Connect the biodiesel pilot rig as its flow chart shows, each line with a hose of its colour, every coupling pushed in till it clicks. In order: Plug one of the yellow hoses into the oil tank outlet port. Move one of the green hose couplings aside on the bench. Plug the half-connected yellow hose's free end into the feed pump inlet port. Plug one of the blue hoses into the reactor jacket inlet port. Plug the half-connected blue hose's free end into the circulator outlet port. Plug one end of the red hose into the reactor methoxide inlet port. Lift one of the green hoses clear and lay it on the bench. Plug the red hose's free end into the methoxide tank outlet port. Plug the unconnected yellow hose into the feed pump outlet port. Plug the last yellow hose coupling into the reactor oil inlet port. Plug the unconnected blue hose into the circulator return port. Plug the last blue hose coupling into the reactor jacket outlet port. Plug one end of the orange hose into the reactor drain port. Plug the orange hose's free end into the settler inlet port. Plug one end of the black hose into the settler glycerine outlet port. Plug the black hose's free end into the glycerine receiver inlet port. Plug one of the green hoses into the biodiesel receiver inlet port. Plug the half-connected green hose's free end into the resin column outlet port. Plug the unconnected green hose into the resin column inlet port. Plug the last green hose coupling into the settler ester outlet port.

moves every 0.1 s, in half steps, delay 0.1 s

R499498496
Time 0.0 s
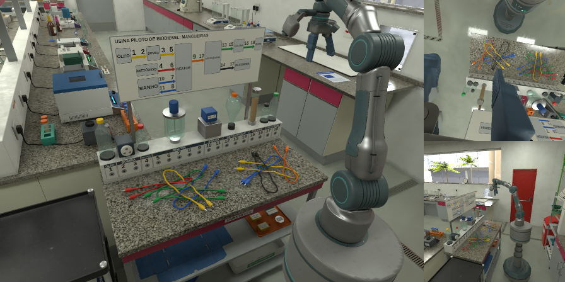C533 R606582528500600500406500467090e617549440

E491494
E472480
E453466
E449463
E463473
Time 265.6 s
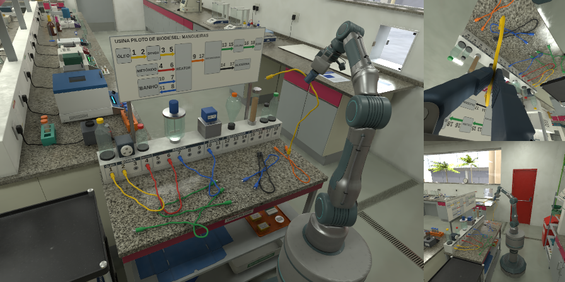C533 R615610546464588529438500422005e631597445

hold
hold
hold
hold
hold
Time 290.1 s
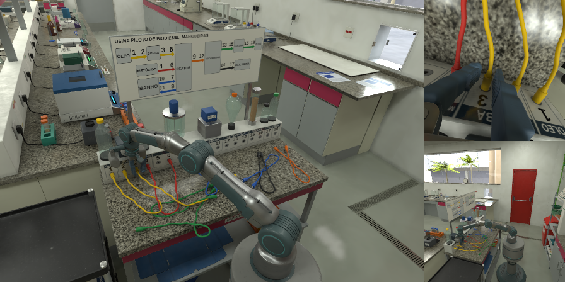C533 R413729514497600508410500456027e494656455

R504498497
hold
hold
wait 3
R505496498
hold
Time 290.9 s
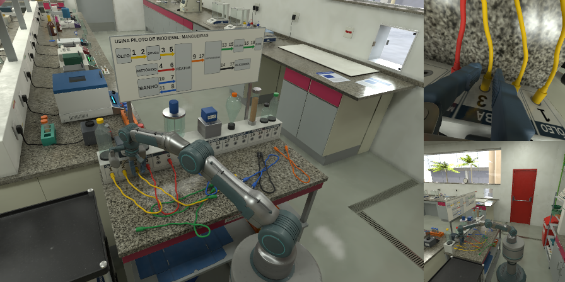C533 R413729513497600508410500456027e494655455

R505496498
hold
hold
R508476493
R513456487
R531444486499504502500
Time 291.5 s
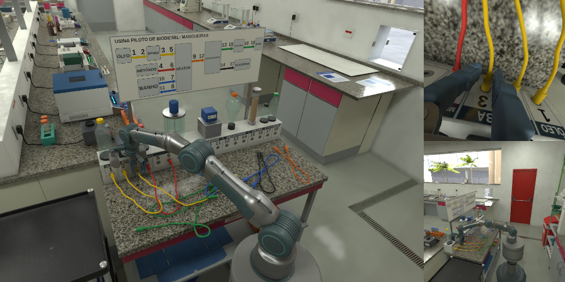C533 R414728513497600508410500456027e494654455

R551452492499510502500
R576466508499516502500
R595480519498518504500
R600490525497520503500
R595492521497520503500
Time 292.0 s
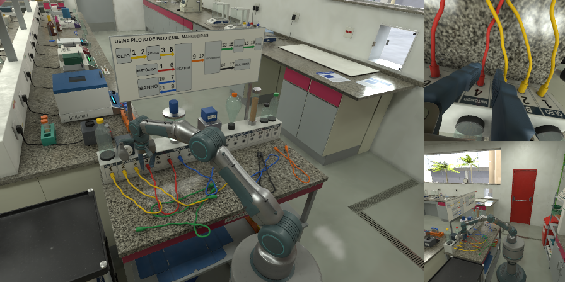C533 R428718513495600508406498465027e506636452

R579494516497516501500
R573494516499514502500
R581492522499518502500
R600492529499522504500
R617490537499524504500
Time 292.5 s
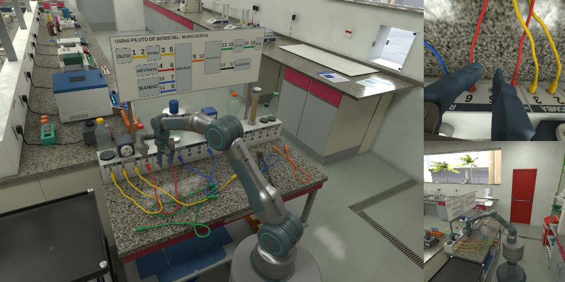C533 R449717519494600507402495480027e519625452

R625492539499526504500
R628492538500528504500
R630492538500528504500
R629490537500528504500
R629490536498528504500
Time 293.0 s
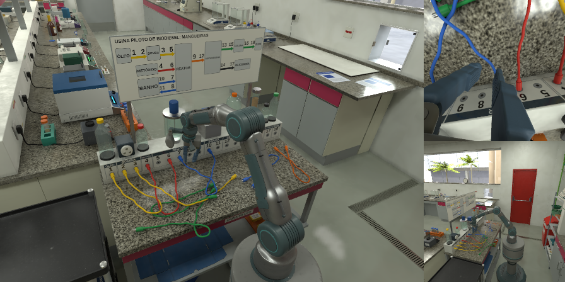C533 R481716529491599508401490504027e537615452

R629492538500528504500
R628492538501526504500
R628492536501526504500
R625492535501526504500
R615492533501526502500
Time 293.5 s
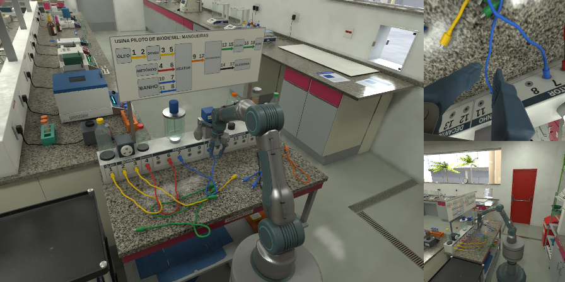C533 R514715539487599510405485528027e552610452

R602492529501522502500
R586494523503518501500
R569496519503514501500
R549496511502512499500
R533496508500508500500
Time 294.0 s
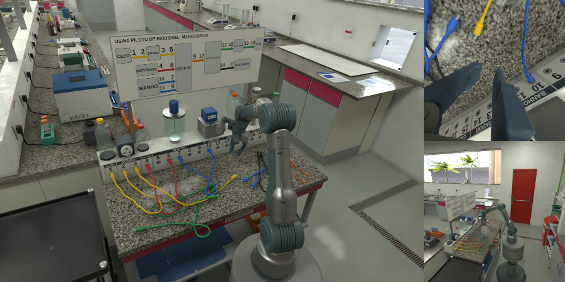C533 R539713546486598513412482545027e562609453

R517496502
hold
hold
hold
R499498498
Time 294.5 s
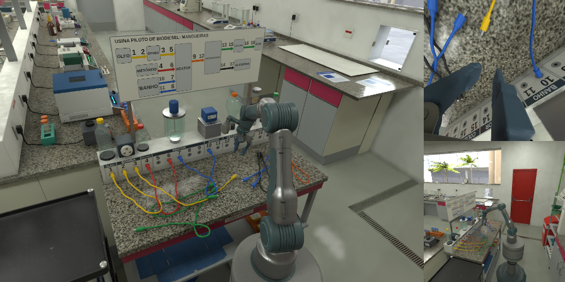C533 R543713547487598514414482548027e563610453

hold
R496498497
R495498498
hold
hold
hold
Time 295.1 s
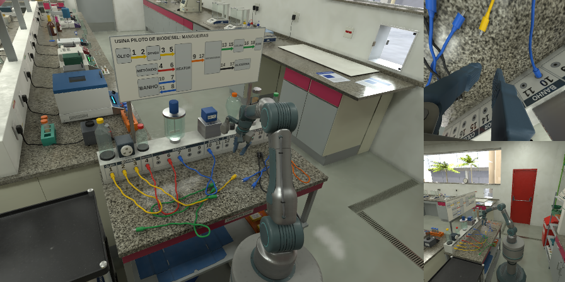C533 R542713547487598514414482548027e563610454

R499506478500506500500
R498516454500512500500
R496526427502518499500
R496530414502520499500
R497530417500520500500
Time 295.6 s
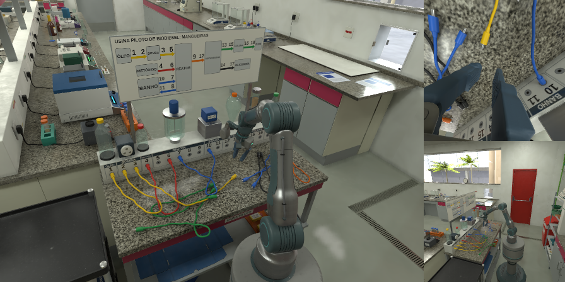C533 R542717539488598515418482554027e563607448

R498526431500518500500
R499520448500512500500
R500512464500508500500
R500504482
hold
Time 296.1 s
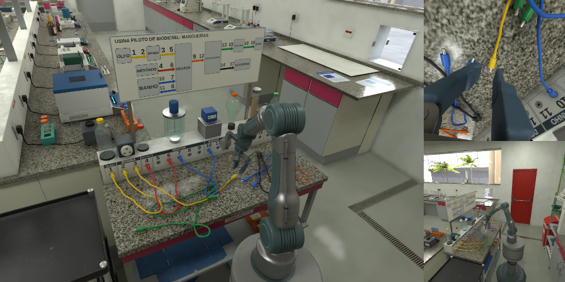C533 R542724523490598517426481565027e563603439

hold
hold
R486514499497498500500
R474534501497494500500
R470550502498492501500
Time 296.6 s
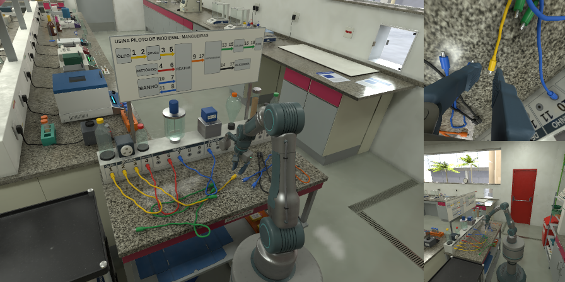C533 R540726523490598516426482564027e563603439

R476550502500492500500
R486546498
R493540498
R499530498501500502500
R500520497
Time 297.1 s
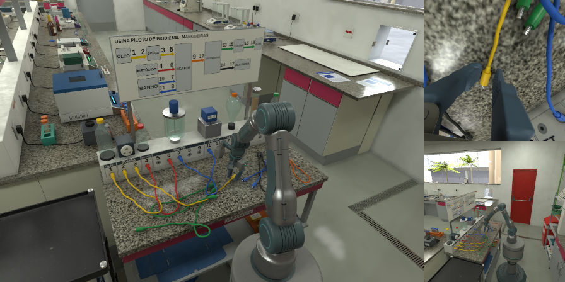C533 R535738524490598515423483561027e559608449

R500510497
hold
hold
R500500500500500500473
hold
hold
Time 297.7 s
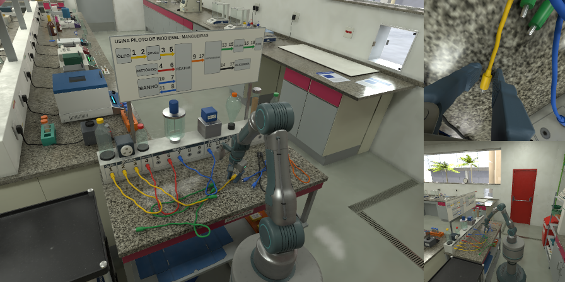C533 R535740524490598515423483561026e558609450

hold
R500498497
hold
hold
R500478497
R502458496
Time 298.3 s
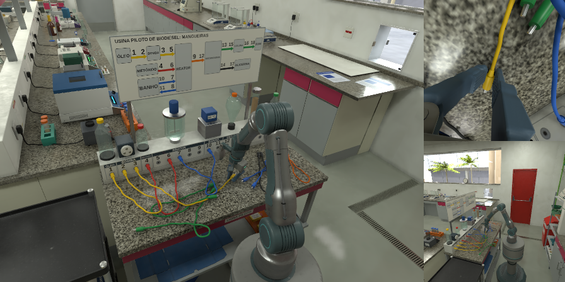C533 R535740524490598515423483561015e558609450

R506446485500504500500
R514452469500506500500
R523468444500512497500
R532482425500516497500
R537490411500520494500
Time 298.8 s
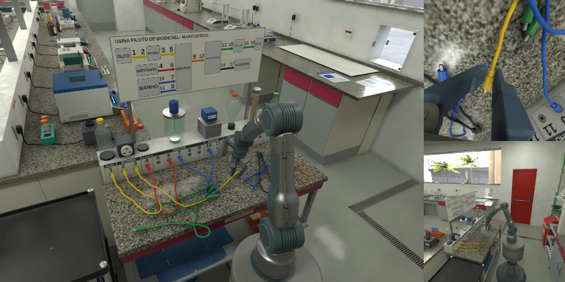C533 R539730516491598516427483566015e561603439

R540492407500520494500
R537490403500518494500
R532484403498516496500
R516472407498510493500
R499460412499504492500
